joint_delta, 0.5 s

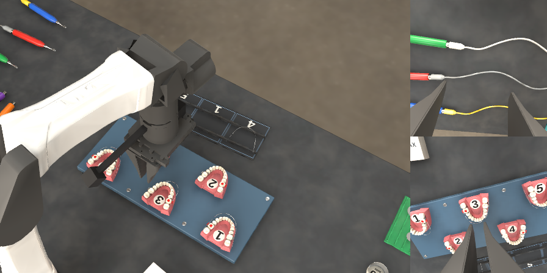R joints -4 4 97 77 89 -7, 315 -319 135, 4 2 -100, -6 100 1, 13. L joints 1 26 74 81 89 1, 399 293 113, -2 -1 -100, -1 100 -1, 75. Camera 19 -637 931, 44 31 -84, 62 -79 4

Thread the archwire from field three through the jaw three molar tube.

R508498493525513544499
